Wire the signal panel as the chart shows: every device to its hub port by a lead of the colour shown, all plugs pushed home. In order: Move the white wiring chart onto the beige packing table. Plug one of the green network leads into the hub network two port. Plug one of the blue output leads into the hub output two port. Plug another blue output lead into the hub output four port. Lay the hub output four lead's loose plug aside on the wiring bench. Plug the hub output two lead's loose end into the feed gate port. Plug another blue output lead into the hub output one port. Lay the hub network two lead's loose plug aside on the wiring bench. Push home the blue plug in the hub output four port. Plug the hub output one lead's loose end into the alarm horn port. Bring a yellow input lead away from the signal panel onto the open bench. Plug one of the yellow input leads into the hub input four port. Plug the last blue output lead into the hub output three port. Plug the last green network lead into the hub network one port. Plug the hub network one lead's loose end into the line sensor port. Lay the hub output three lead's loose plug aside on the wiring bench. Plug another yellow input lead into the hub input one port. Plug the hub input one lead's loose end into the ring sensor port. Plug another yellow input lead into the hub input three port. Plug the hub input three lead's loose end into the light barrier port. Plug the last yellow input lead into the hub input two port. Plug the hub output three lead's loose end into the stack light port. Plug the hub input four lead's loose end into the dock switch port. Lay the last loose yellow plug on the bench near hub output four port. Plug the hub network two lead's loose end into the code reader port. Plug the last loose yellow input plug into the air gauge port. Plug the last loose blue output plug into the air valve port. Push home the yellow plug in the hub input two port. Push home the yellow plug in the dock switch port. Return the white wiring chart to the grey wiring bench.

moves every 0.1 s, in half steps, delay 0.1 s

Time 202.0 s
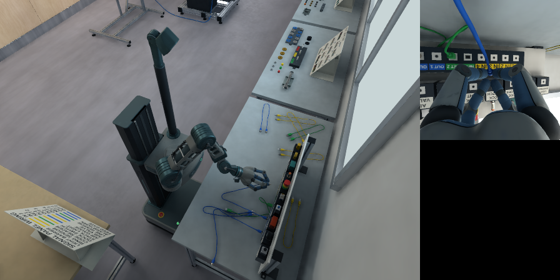C554 R571817406591537478542434563014t500481657i519500657m500514654r488500654e487730423

R483508411495530485500
R497522421496524487500
R509528444496514493500
R516528467
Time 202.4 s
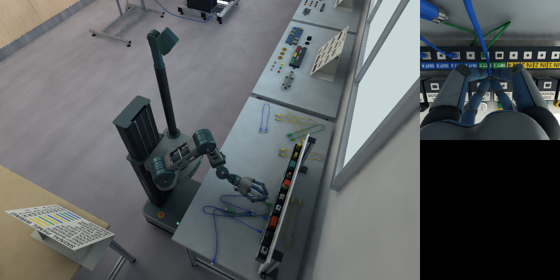C554 R568819388588527460547432556014t500481657i519500657m500514654r488500654e488740424

R512518485
R505508496
hold
hold
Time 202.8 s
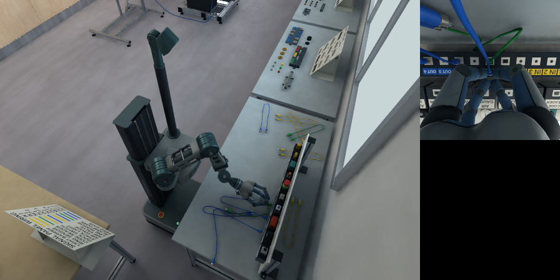C554 R570822385587526459547432556014t500481657i519500657m500514654r488500654e491745422

R504508499503504501500
R505514496504508501500i493500497m500501500r499500500
R506512498t500503499i496500498m500502501r497500501
R504506499t500499500i500500499m500505502r493500502
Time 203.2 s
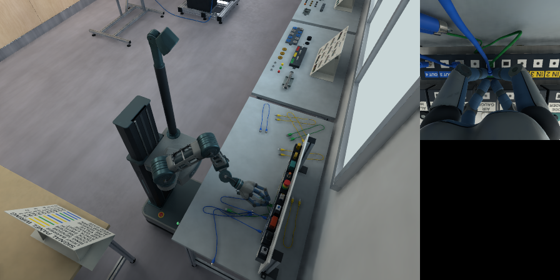C554 R571824384586527457549431553015t500481657i519500657m500514654r488500654e492746422

R501502497t500497500i502500500m500507503r491500503
R501504497t500497500i502500500
hold
R502504499t500499501i501500501r498500501
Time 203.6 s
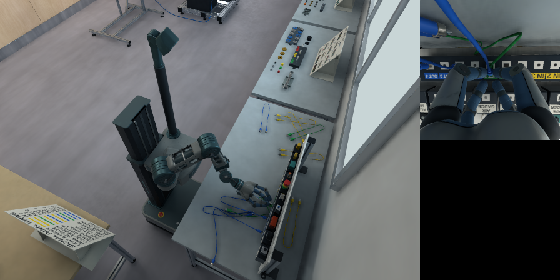C554 R571825384586527456549431553024t500478657i522500657m500521657r479500657e493747422

hold
hold
hold
Rt500506499i494500499m500496500r505500500
Rt500504499i494500498m500496499r504500499
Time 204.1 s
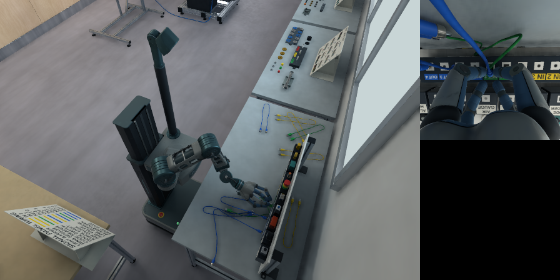C554 R572825384586527456549431553025t500477658i523500658m500521657r478500657e493747422

Rt500506497i490500495m500492496r508500496
Rt500505497i490500495m500493496r507500496
Rt500507497i490500496m500493497r507500497
hold
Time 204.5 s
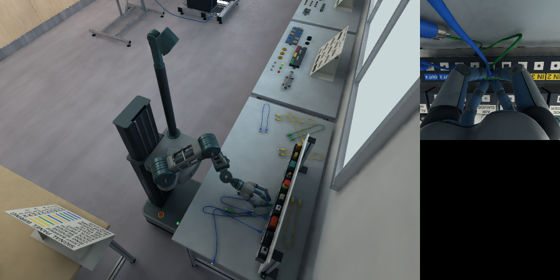C554 R572825384586527456549431553016t500480657i520500657m500515655r485500655e493747422

hold
R494494502
R489486506
R478474509
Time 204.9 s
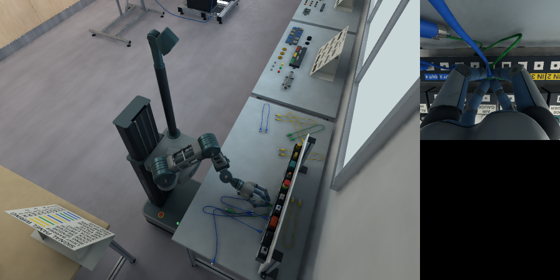C554 R571825384586527456549431553012t500481657i520500658m500512654r488500654e493747422

R467460515
R457438516e460440511
R453420516e455428511
R456408513499500498500e446420501
